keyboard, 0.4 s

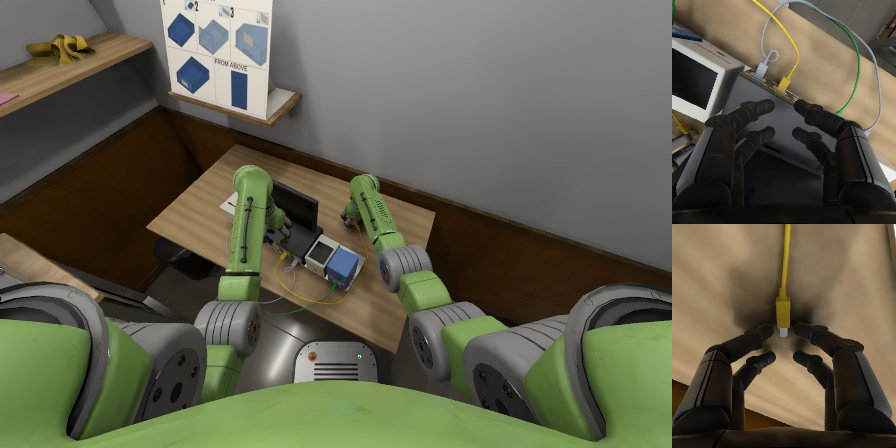R 75 790 517, -6 99 15, -91 0 -41, 21, tips 18 -18 147, 18 19 146, -18 18 146, -18 -18 146. L -194 644 360, 0 100 0, -100 0 1, 20, tips 19 18 147, 18 -18 146, -18 -18 147, -18 18 146. Base. Camera 808, 0 85 53, 100 0 0

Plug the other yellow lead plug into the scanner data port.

R> x9 thumb 0 5 0 index 0 -4 0 middle 0 -4 0 ring 0 3 0 L> z23 thumb 0 14 0 index 0 -14 0 middle 0 -14 0 ring 0 13 0
